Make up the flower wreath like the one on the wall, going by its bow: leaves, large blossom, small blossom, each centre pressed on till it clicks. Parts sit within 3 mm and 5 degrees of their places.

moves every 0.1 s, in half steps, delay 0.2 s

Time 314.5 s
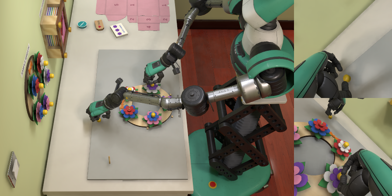C551 R511859569499600499401498485000t516537603i520551605m507543573r490540566l479539559e567799651 L448865523500600500599500489015t517474607i517432608m506457574r490460566l479461560e547792489

R501488507t501497503i498509503m500500501r500500501l500500501 L497528498i500505500
R499478518t501490502i498518503m499500502r500500502l500500502 L497524498i501505500
R499472531t500487504i497518503 L500510500i501506500
R499472550500504500500 Lt500499500
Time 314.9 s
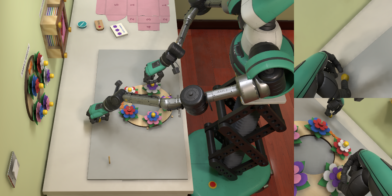C551 R511857570500600500401500486000t517536605i519557606m507543573r490540565l479539559e568798653 L447869523500600500599500489008t517470607i518437608m506457574r490460566l479461560e547794493

R498472565500506500500t500494501m500500501e528464543 Lt500498500i500506500
R495474579500506500500i500501500e538456551 Lt500500499i500502499
R494474588500506500500 Lt500499498i500501498m500500498r500500498l500500498
R494474593500506500500 L500502500m500500497r500500497
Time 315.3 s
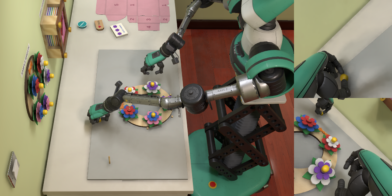C551 R510851584500600500401500489016t517526607i517569608m506543574r490540566l479539559e574791662 L448869523500600500599500489006t517470607i518441609m506457574r490460566l479461560e547793493

R494476593500506500500 Lt501497499i501503499l500500497
R494478593500506500500 L500500500m500500497r499499498
R495480591501506498500
R495482582501506498500
